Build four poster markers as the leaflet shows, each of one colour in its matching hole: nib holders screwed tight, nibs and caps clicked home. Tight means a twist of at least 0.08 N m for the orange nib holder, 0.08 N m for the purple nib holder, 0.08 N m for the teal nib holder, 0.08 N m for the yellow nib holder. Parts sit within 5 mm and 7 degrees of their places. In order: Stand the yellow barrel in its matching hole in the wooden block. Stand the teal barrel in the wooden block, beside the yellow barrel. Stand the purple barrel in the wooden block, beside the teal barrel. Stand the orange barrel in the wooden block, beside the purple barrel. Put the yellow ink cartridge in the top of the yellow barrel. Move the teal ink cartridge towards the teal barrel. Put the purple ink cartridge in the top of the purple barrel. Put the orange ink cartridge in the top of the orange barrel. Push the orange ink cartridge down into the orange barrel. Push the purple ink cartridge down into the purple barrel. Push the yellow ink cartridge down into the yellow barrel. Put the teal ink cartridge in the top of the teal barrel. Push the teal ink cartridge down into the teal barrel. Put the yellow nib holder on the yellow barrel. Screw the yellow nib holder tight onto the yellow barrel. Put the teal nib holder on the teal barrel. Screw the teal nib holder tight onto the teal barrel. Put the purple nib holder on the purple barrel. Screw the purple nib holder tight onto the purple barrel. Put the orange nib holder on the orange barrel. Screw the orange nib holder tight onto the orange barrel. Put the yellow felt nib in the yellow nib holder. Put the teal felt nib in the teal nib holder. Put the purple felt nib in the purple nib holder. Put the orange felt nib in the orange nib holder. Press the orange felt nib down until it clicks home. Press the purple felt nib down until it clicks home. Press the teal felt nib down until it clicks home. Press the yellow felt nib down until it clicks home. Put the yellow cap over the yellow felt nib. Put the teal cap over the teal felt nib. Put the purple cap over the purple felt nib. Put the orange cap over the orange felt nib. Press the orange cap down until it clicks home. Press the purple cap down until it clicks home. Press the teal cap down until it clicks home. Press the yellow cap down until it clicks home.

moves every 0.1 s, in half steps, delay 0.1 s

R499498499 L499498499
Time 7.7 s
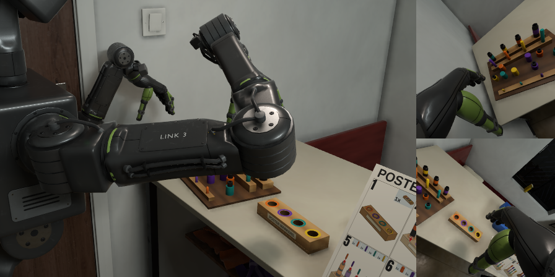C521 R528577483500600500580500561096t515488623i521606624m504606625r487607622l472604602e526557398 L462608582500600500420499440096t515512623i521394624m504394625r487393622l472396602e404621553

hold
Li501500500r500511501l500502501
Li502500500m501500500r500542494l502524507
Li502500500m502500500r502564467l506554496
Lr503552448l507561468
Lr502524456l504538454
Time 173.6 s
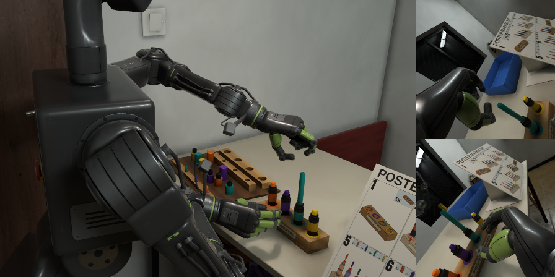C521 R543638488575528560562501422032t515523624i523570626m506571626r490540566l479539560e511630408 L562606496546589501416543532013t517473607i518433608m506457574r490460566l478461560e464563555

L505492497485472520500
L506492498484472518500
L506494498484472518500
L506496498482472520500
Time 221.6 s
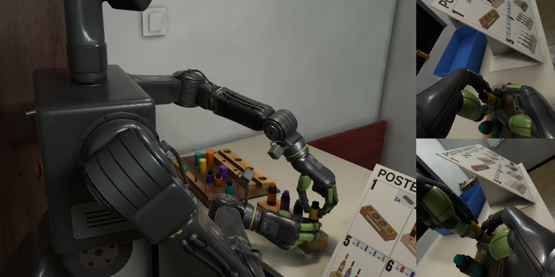C521 R569644483583527548550501413017t516530624i524562626m506562626r490543556l478542551e518625408 L570635483499600500414499551017t515468624i524436625m506436625r490457556l478458551e489575540

L502498499499570498500
L501498497500574500500
L501496497500582500500
L501498497500588500500
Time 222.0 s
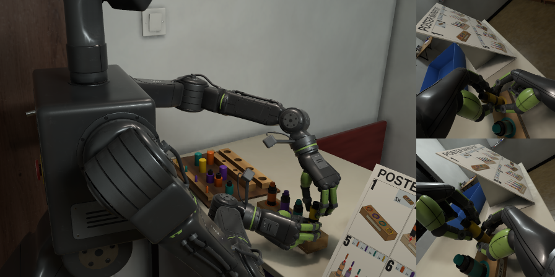C521 R569644483583527548550501413017t516530624i524562626m506562625r490543556l478542551e518625408 L570635484499600499453500588017t517468624i524436625m506437625r490457556l478458551e494579535

L501498497502592499500
L501498497502588499500t497482494
L499496498500568500500
L498496497500542500500t494483494i498511497m501505498
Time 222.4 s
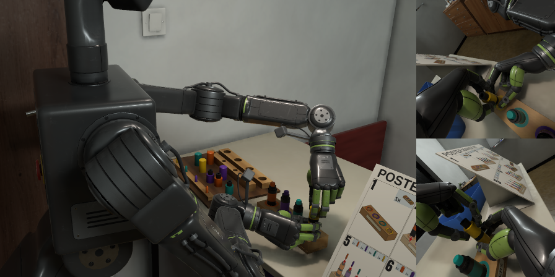C521 R569644483584527547549501413017t516529625i523561625m506560625r490543556l478542551e518625408 L571635483499600499511501599016t520468624i524435625m505438625r490457556l478458551e505579520

Rt502532488i497483494m500488495
L497496499502506499500
Lt492483494
Rt501532487m500489496
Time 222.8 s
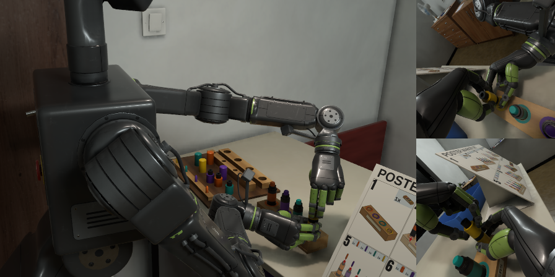C521 R569644483584528547549501413017t517528625i523561626m506560624r490543556l478542551e518625409 L571635483499600499519501598017t520468624i524434626m506438625r490457556l478458551e507579517

hold
Lt491483494
L499496498
hold
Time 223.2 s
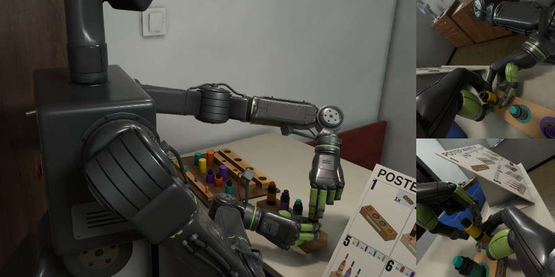C521 R569644483584528547549501413017t517528625i522561626m506560624r490543556l478542551e518625409 L571634483499600500518500598017t519468624i524434626m506437625r490457556l478458551e507579517

hold
Rt500533487m499490496 L497496499
hold
Lt498485495i499513496
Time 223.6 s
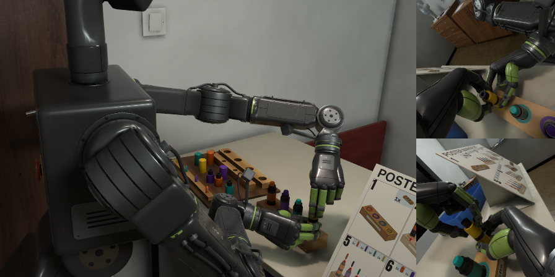C521 R569644483584527548549501413017t516528625i522561626m506560624r490543556l478542551e518625409 L571634484499600500519500598016t513467623i524434626m506438625r490457556l478458551e507579517

L499496498500514500500
L499496498500530500500
L499496498500528500500
Lt503486495i497516495
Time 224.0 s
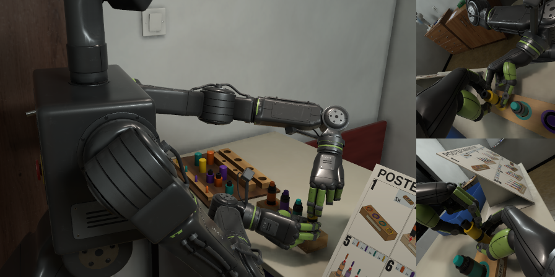C521 R569644483583527548550501413017t515528625i522561626m506560625r490543556l478542551e518625409 L571634483499600499533501594012t510465623i525434626m507441624r490457556l478458551e510578510

Rt501532487i499485494
Lt506490497m499504498
Lt506491498i498514496m499504499
L498496497500492500500t502496499i499506499m500501500
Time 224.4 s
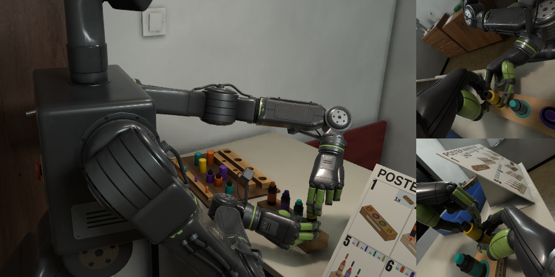C521 R568644483583527548550501413017t513528625i524560625m506561625r490543556l478542551e518625409 L571634484499600499534501594007t510462622i524435626m506446622r490457556l478458551e510577510

Rt504532486m500488495 L499496498500482500500t499500500i500499500m501497501
L497498499500470500500t499502500i500497500m501494501
L497498499500464500500t500504500i500496500m501493501e473506550
L497496499500470500500t502509501i499495499m500490501r500501502l500501501
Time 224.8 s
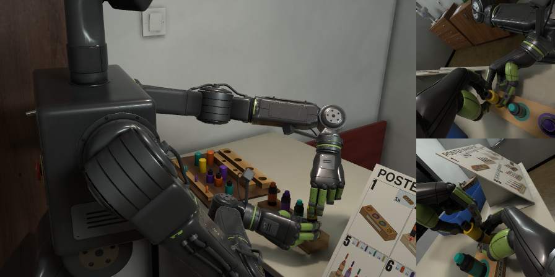C521 R569644483583527548550501413017t513529624i524561625m507562625r490543556l478542551e518625408 L571634484499600499515501599013t508464622i525432626m507440623r490457556l478458551e506579518

L496496498500482500500t505511502m500491502r500502506l501502505
L498498497500468500500i499499500r500501504l500501503
Rt505531488m498486494 L498500497502442499500t504505501i500501500m500496501r501503504l501502505
L497498499502424499500i500502500r501502504l501501504
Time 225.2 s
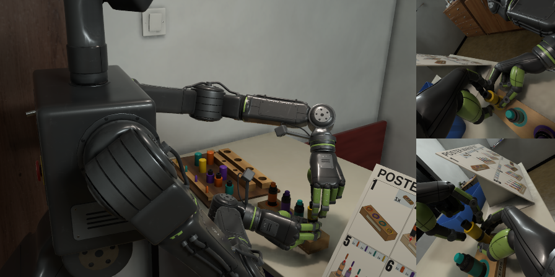C521 R569644483583528548550501413017t514530624i525561626m507562626r490543556l478542551e518625408 L571634484499600500487500599030t513475624i524429626m507431625r490459561l478460555e500580527

L496496498500420500500t502497501i500503500m500501501r500501505l501501505e448494559
L496496498498420501500t501495500i500505500m500504500
L497498495499422498500i500505500
L498498494499442498500t500495500i500505500m500505500e480478524
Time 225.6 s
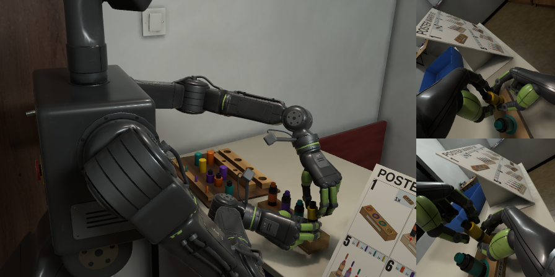C521 R569644483583527548550501413017t514530624i525561626m507562626r490543556l478542551e518625408 L570634484499600500434499575023t515472624i524434625m507434625r490460565l479461560e491578538

L498496494497474499500t500501500i500505500m500505500
Li500505500
Rt505531487i496483493 Li500501500m500505500
Lt501498500i500498500m500502501
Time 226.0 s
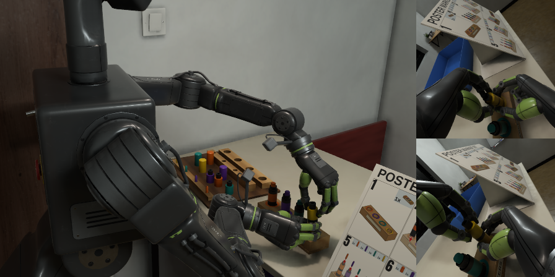C521 R569644483583527548550501413017t514530624i524562626m507562626r490543556l478542551e518625408 L570634483500600499426500567021t514474625i524437626m507439625r490460566l479461560e490576539

Lt501503500i500492499m500491500
Lt502504500i499492499
Lt501504500i500495500
Lt500501500i500499500
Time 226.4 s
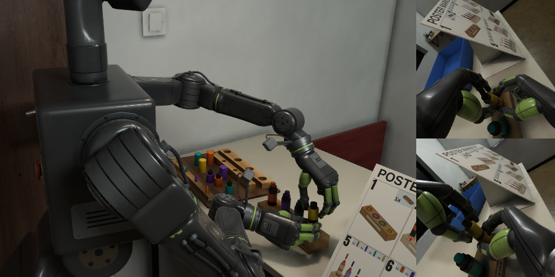C521 R569644483583527548550501413017t515530624i523562626m507562626r490543556l478542551e518625408 L570634483499600499426500567032t515477625i523429625m507431625r490460566l479461560e490576539

hold
Li500501500
L496498498
L491498497t500498500m500501500
L491498497501498502500t500494500i500505500m500505500
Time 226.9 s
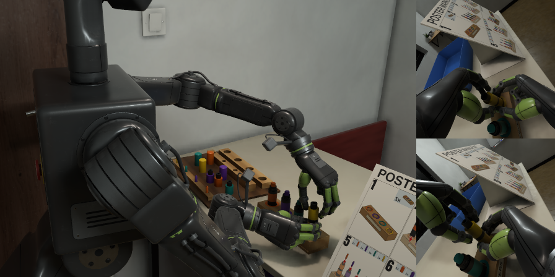C521 R569644483583527548550501413017t515530624i523562626m506562626r490543556l478542551e518625408 L569634483499600499426500567031t515476625i524430625m507430625r490460566l479461560e489576539

hold
L498498497t500495500i500505500m500505500
Lt500495500i500505500
Li500503500m499500500
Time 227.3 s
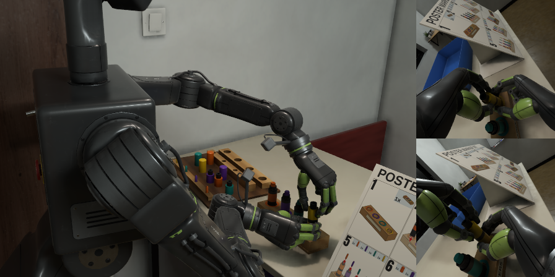C521 R569644483583527548550501413017t515530624i523562626m506562626r490543556l478542551e518625408 L569634483499600499426499567020t515470625i524435626m507435626r490460566l479461560e489576540

Lt500496498m499503499l500500499
Lt501489496i499505498m499506497r500499498l500500498
Lt501487495i499507497m500508497r500500497l501500497
Lr500500497
Lt501488497i499507498r500500497l501499497
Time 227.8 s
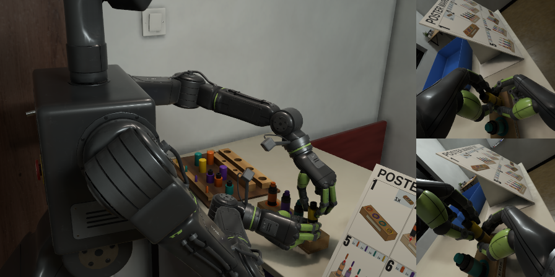C521 R569644483583527548550501413017t515530624i523562626m506562626r490543556l478542551e518625408 L569635483499600499426499567018t515468624i524436625m506436625r490460563l479461557e489576540

L499498498502518499500r500500497
L502498499502548499500l500500498
L502498499500556500500r500500497l500500498
L501498497498546501500
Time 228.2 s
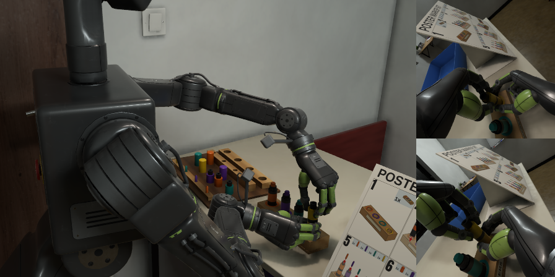C521 R569644483583527548550501413017t515530624i523562625m506562625r490543556l478542551e518625408 L569634483499600500445500584018t518469624i524435625m506437625r490460560l479460555e492578537

L498498497500528500500t497487496i498509498r500499497l500499498
L498498497t496485495i498510497m500506498l500499498
Lt495483494i498511497m500507498l500499498
L499498498500502500500t495482493i499512496m500507497r500499499
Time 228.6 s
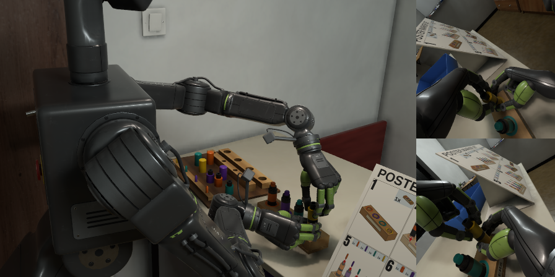C521 R569644483584528548549500413017t516529624i523561625m506561625r490543556l478542551e518625408 L569634483499600500456500590017t519468624i523435625m506437625r490459557l478459552e493579535

Lt495482494l500499499
Lt494483494m500508497r500499499
hold
L499498498500512500500
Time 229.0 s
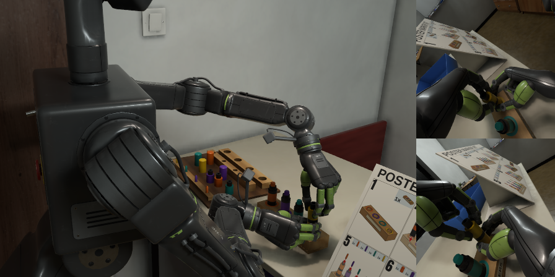C521 R569644483584528547549500413017t516529624i522561625m506561625r490543556l478542551e518625409 L569634483499600499456500590017t518468624i524435625m506437625r490458556l478458551e493579535

Ri499484494m499488495 L499498498500530500500i498511497r499499499
L501498497500530500500
Lt493483494m500507497
hold
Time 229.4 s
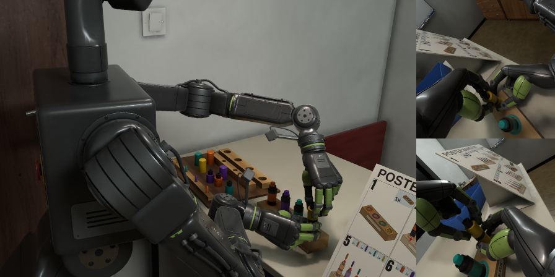C521 R569644483584528547549501413016t517529624i524561625m506561624r490543556l478542551e518625409 L570634483499600499471500596017t516468624i524434626m506438625r490457556l478458551e496580532

hold
L497498499502520499500
L499498498502536499500
L501498497500528500500t497484495i498513496
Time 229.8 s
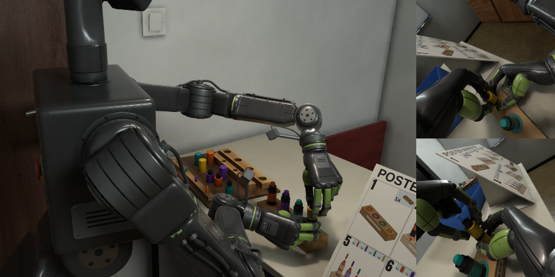C521 R569644483584528548549500413016t517529624i524560625m506561624r490543556l478542551e518625409 L570634483499600500483500599017t515468624i524434626m506438625r490457556l478458551e498580529

L498498497
hold
Lt502485495i499514496m500504499
Rt502532487i497486495m500489497 L497498499t502489497i499511497m500503499
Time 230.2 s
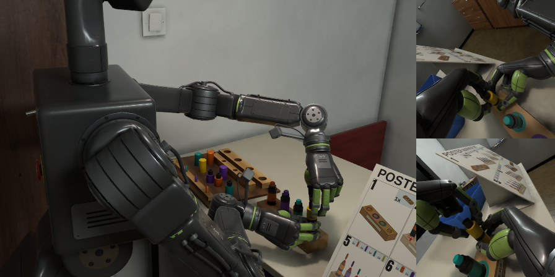C521 R568644483583528548549501413016t516529624i524560625m506561624r490543556l478542551e518625408 L570634483499600499488501599014t511466623i524434626m506440624r490457556l478458551e499580528

L497498499500488500500t501496499i499504499m500501500e495494511
L497498499500474500500t500501500i499499500m500499500
L497498499500466500500t500503500i499497500m500496500
L496496498500466500500t500505500i500495500m500495500
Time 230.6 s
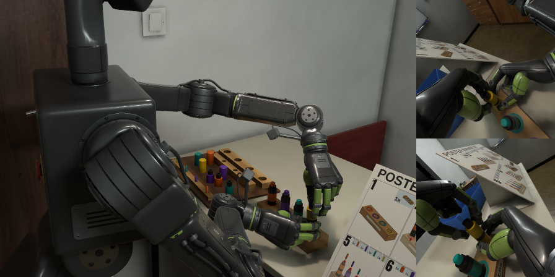C521 R568644483583528548550501413017t515530624i524561625m506562625r490543556l478542551e518625408 L569634484499600499473501596018t511468624i523432626m506438624r490457556l478458551e496580532

R504498499i497485494m499487495 L498496497500474500500t502511500i500492499m500490500r500501504l501502503
R506498501t502524491i498488496m499490496 L498496497500478500500t503509501i500494500m500489501l500501503e492490513
Rt500508498i499496499m500496499 L499498498503462501500i500499500m500492501r500502507l501502505
Rt500499500i500501500m501501500 L499496498503440501500m500498500r500501504l500501503e479468529
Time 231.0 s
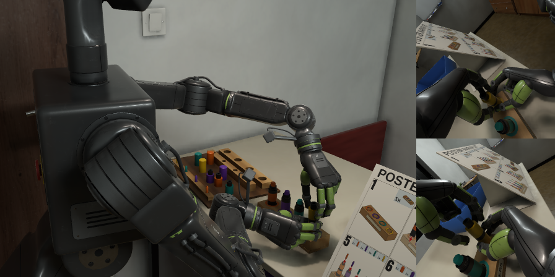C521 R569644483583528548550501413017t515529624i524561626m506562625r490543556l478542551e518625409 L569634484499600500451499587037t514478624i523425626m506426625r490459560l478460554e493577536

Rt500497500i500503500m501503500 L498498497500428500500t501501500l500500502
Rt500496500i500505500m500505500 L497496495499428498500t501500500r500500502l500500502
Rt500493500i500510499m500509500r500498503l500498504 L495496493499430498500r500501503e490494510
Rt500495500i499507499m500507500r500497504l500499503 L498496494500432500500r500500502e493528500
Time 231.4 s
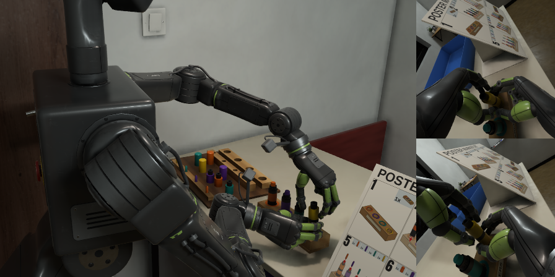C521 R569644483583527548550501413028t515524624i524567626m506568625r490543557l478541551e519625409 L569634483499600500414499552037t514479624i523427626m506427625r490460564l478460557e489572540

R498498497t500498500m500504500r500499505l501498506 L499482496500452500500r500500502l501500501e494532499
Rr500499503 L500462500499480498500l501500501e495508503
R486492490m500499500l500500503 L490446514500490500500
R472486483r500500502l500500502 L475438531500486500500l500500501
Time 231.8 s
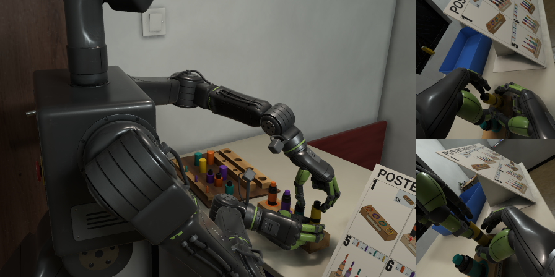C521 R568644483583527548550501413034t515522624i524571625m506571625r490540562l478539557e518626408 L568628484499600500405499531036t515479624i523427626m506427625r490460566l479460559e487574542

R452484479i500499500r500500502 L456450552500478500500
R439480481500496500500r500500502l501500502e490510482 L442470571500472500500
R438486506500494500500r500500502e487504502 L435486583501470502500
R452492535502492499500r500500502l501500501e480498528 L434494584501470502500
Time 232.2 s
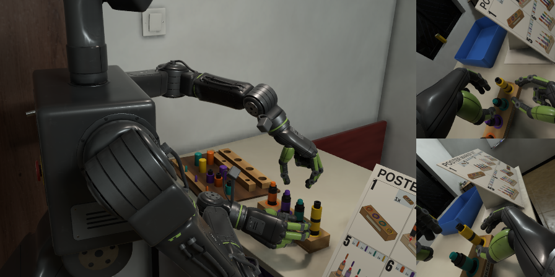C521 R557640480582528550552501415033t515522624i523570625m507571625r490540564l479540559e516628405 L557620499500600500401500512036t515479624i523427626m506427625r490460566l478460559e474570551

R466498545500492500500r500500502e479496536 L434500584500470500500
R480500535500494500500e486494529 L435504583500470500500
R505504528e495490525 L435508583501470502500
R531510527 L436512580501470502500
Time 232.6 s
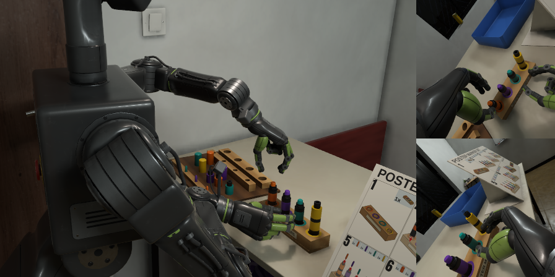C521 R553641489580527553555501417033t515522624i523570625m507571625r490540566l479539559e513627412 L543621517500600499401500489036t515479624i523427626m506427625r490460566l478460559e455570557

R537510523 L438518579501470502500
R528508517 L436524580500470500500
R516504509 L438532579500470500500
L440540575501470502500
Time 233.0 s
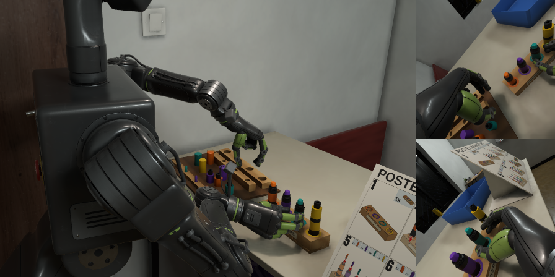C521 R559643494580527553555501417033t515522624i523570625m507571625r490540566l479539559e513624416 L529627535500600499406499467036t515479624i523427626m506427625r490460566l478460559e437569559

L450552561501472502500
L461562546500474500500
L478558527500480500500
L491544511500488500500
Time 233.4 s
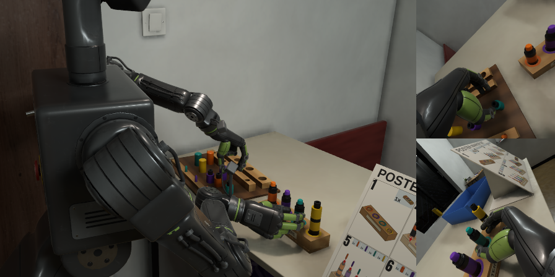C521 R559643494580527554555501417033t515522624i523570625m507571625r490540566l479539559e513624416 L521639546499600499413499450036t515479624i523427626m506427625r490460566l478460559e429571558

L497524499
hold
hold
hold
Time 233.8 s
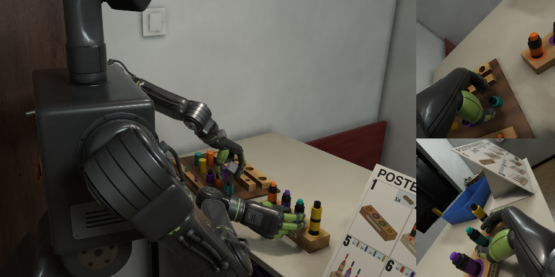C521 R559643494580527554555501417033t515522624i523570625m507571625r490540566l479539559e513624416 L520643546499600499415499448036t515479624i523427626m506427625r490460566l478460559e430572558

L499512498503498501500
L500528500
L499530498e510504500
L499524498
